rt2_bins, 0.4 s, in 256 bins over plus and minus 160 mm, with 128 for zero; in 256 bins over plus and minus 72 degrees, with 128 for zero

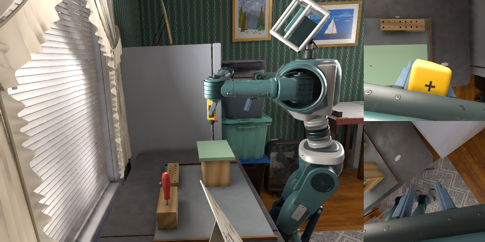R 364 -362 1019, 26 25 -93, 5 -97 -25, 44. L 463 28 1072, 36 7 -93, 18 -98 0, 42. Base. Camera 17 1295 1351, 43 -87 -23, -90 -43 -4

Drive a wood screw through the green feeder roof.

0 128 128 128 128 128 128 153 128 128 122 128 128 128 181 128 128 128
